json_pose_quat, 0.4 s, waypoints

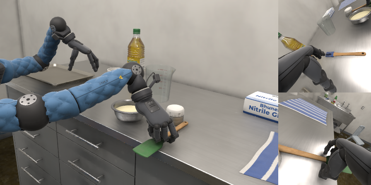R 783 -124 5, 12 13 -99, 51 -86 -5, 16, tips 17 24 107, 26 69 109, 6 44 75, -13 40 67. L 483 377 104, 0 0 -100, -100 0 0, 96, tips 17 13 122, 29 -106 123, 6 -107 125, -18 -107 121. Camera 656 -827 400, 7 94 -32, 100 -7 3
{"right": {"position": [0.783, -0.124, 0.005], "rotation": [0.046, -0.961, -0.264, -0.073], "gripper": 0.016, "thumb": [0.017, 0.024, 0.107], "index": [0.026, 0.069, 0.109], "middle": [0.006, 0.044, 0.075], "ring": [-0.013, 0.040, 0.067]}, "left": {"position": [0.483, 0.377, 0.104], "rotation": [0.000, 0.708, -0.707, -0.002], "gripper": 0.096, "thumb": [0.017, 0.013, 0.122], "index": [0.029, -0.106, 0.123], "middle": [0.006, -0.107, 0.125], "ring": [-0.018, -0.107, 0.121]}}

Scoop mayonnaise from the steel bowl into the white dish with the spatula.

{"right": {"position": [0.784, -0.124, -0.004], "thumb": [0.017, 0.026, 0.108], "index": [0.026, 0.067, 0.109], "middle": [0.006, 0.043, 0.075], "ring": [-0.013, 0.041, 0.067]}, "left": {"position": [0.483, 0.376, 0.104]}}
